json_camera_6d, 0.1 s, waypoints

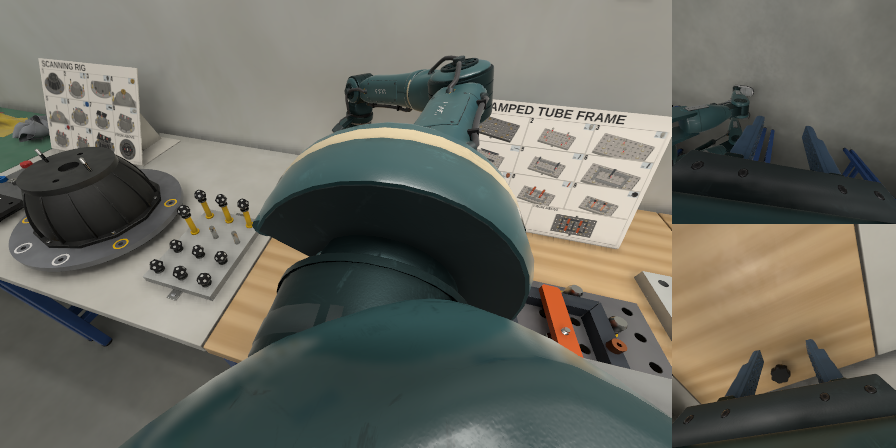R 61 -178 782, 0 71 70, -89 -32 32, 60. L -398 495 13, 0 71 71, -97 -17 16, 54. Base. Head -75 45. Camera 1350, 0 -71 -71
{"right": {"position": [0.061, -0.178, 0.782], "rotation": [-0.454, 0.625, -0.635, -0.891, -0.318, 0.324], "gripper": 0.060}, "left": {"position": [-0.398, 0.495, 0.013], "rotation": [-0.229, 0.689, -0.688, -0.973, -0.166, 0.158], "gripper": 0.054}, "base": [0.000, 0.000, 0.000], "head": [-1.310, 0.785]}

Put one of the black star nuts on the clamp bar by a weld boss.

{"right": {"position": [0.110, -0.198, 0.830], "rotation": [-0.507, 0.604, -0.615, -0.862, -0.356, 0.361], "gripper": 0.060}, "left": {"position": [-0.404, 0.522, -0.016], "rotation": [-0.143, 0.699, -0.701, -0.990, -0.107, 0.096], "gripper": 0.054}, "base": [0.000, 0.000, 0.001], "head": [-1.305, 0.785]}
